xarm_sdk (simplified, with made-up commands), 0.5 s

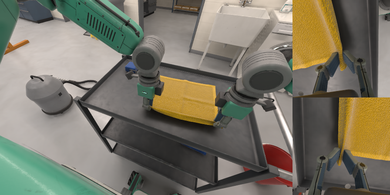R 411 -117 875, 0 0 -100, 100 0 0, 6. L 386 136 875, 1 -1 -100, -100 0 -1, 6. Base. Head 23 47. Camera 116 31 1243, 62 26 -74, 39 -92 0
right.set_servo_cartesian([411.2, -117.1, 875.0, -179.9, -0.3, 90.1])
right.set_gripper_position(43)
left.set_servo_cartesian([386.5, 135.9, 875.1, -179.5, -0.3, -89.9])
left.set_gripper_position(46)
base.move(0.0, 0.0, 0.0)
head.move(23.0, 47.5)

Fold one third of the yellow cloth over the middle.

right.set_servo_cartesian([461.0, -112.8, 890.4, -175.4, 0.1, 90.1])
right.set_gripper_position(37)
left.set_servo_cartesian([435.6, 142.1, 890.9, -184.2, -0.2, -89.9])
left.set_gripper_position(37)
base.move(0.0, -0.1, 0.0)
